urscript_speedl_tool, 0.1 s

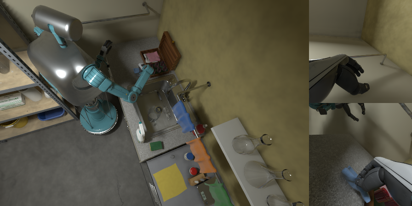R 48 1214 860, -4 99 11, -36 -11 93, 0, tips 16 44 122, 17 58 126, 4 51 123. L -234 1087 1023, 47 11 88, -6 99 -9, 34, tips 15 -22 124, 21 -71 126, 4 -71 126. Base. Camera 1278, 14 91 40, 99 -15 0

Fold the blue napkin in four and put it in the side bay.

speedl(in_tool([0.007, 0.047, -0.064, -0.06, -0.02, 0.03]), a=5) # right
rq_move(255) # right
set_thumb([0.000, 0.000, 0.000]) # right
set_index([0.000, 0.000, 0.000]) # right
set_middle([0.000, 0.000, 0.000]) # right
speedl(in_tool([0.000, 0.000, 0.000, 0.00, 0.00, 0.00]), a=5) # left
rq_move(166) # left
set_thumb([0.000, 0.000, 0.000]) # left
set_index([0.000, 0.000, 0.000]) # left
set_middle([0.000, 0.000, 0.000]) # left
set_base([0.000, 0.000, 0.00])
